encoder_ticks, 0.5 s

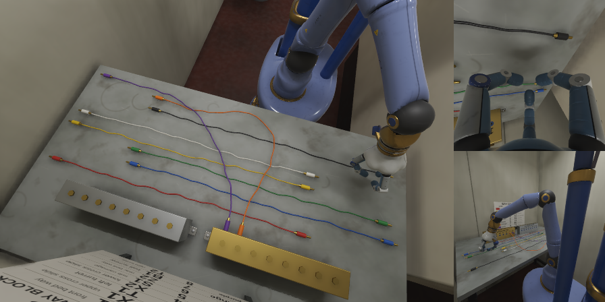R joints -5 9 29 109 7 42 -40, 440 287 79, 21 32 -92, 30 87 38, 24, tips 0 -19 133, 17 10 133, -17 10 132. Torso joints 397. Base. Camera 706 -96 676, -34 -9 -94, -30 95 2
1987,2147,2383,3293,2124,2527,1591,24,0,-19,133,17,10,133,-17,10,132,397,0,0,2048

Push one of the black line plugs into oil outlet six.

1919,2259,2447,3248,2119,2528,1501,24,0,-20,133,18,10,133,-18,10,133,397,0,0,2048
